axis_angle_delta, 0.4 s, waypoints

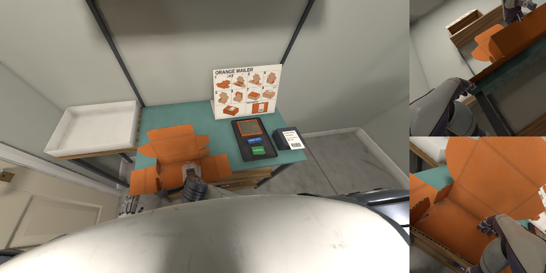R 306 38 922, -2 5 -100, 100 5 -2, 84, tips 15 -3 124, 21 96 125, 4 96 125, -12 97 121, -28 97 106. L 265 314 777, 86 -18 -47, -46 10 -88, 96, tips 15 13 123, 22 -105 124, 4 -106 125, -13 -107 121, -27 -101 104. Base. Head -9 57. Camera 118 -9 1567, 53 -8 -84, -15 -99 0

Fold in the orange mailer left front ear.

right position: 0.0 -0.1 -6.2; rotation: 0.14 -0.99 0.07 3.8; gripper: 8.4; thumb: 0.0 0.0 0.0; index: 0.0 0.0 0.0; middle: 0.0 0.0 0.0; ring: 0.0 0.0 0.0; little: 0.0 0.0 0.0
left position: 0.0 0.0 0.0; rotation: 0.65 0.76 0.06 0.1; thumb: 0.0 0.0 0.0; index: 0.0 0.0 0.0; middle: 0.0 0.0 0.0; ring: 0.0 -0.1 0.0; little: -0.1 -0.3 -0.2
base: 0.0 0.0 0.0
head: 0.1 0.0
